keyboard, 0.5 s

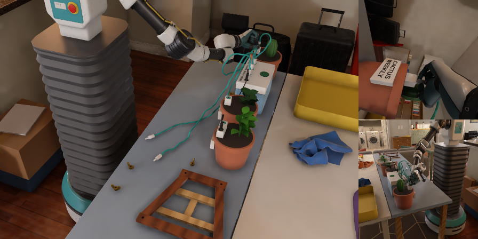R 418 880 1656, 93 33 -13, 21 -23 95, 0, tips 9 39 103, 18 58 108, 7 45 63, -10 43 56, -22 41 51. Base. Camera 1844, 1 63 77, 100 -2 0

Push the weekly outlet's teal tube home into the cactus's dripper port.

> f1 w1
